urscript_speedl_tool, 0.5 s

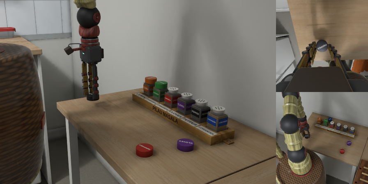R -171 354 1093, 0 100 2, 51 1 -86, 47. Base. Camera 416, 0 31 95, 100 -1 0

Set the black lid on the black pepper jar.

speedl(in_tool([0.127, 0.190, -0.057, -0.01, 0.00, 0.00]), a=5)
rq_move(173)
set_base([0.000, 0.000, 0.000])
